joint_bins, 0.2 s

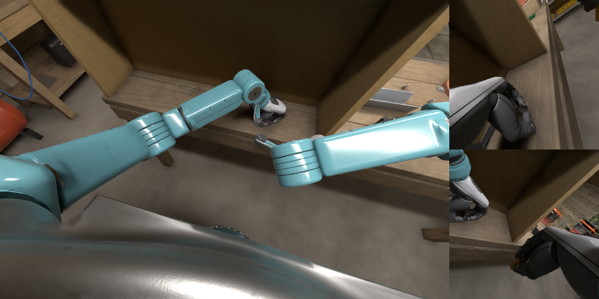R joints 98 19 -114 129 50 -115 152, 421 -139 83, 13 -11 -98, 75 -64 17, 9, tips 16 33 125, 25 56 126, 6 59 125. L joints 58 5 -52 69 44 -60 -11, 581 -38 -4, 0 -1 -100, -58 81 -1, 7, tips 18 -31 106, 18 -62 108, 6 -43 74. Torso joints 219. Base. Camera 167 18 513, 45 13 -88, 27 -96 0

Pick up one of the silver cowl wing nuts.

128 128 128 128 128 128 128 0 128 128 128 128 128 128 128 128 128 128 128 128 128 128 128 128 8 128 126 128 128 129 128 128 128 128 128 128 128 128
